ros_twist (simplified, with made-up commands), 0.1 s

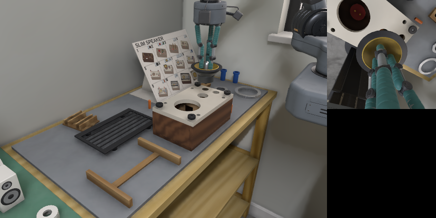R 440 89 244, -1 -1 -100, 97 -25 -1, 20. Base. Camera 23 861 524, 55 -70 -47, -79 -62 0

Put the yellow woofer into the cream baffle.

twist: {linear: {x: 0.033, y: 0.212, z: 0.014}, angular: {x: 0.02, y: -0.01, z: 0.53}}
gripper: {position: 0.011}
cmd_vel: {linear: {x: 0.000, y: 0.000}, angular: {z: 0.00}}
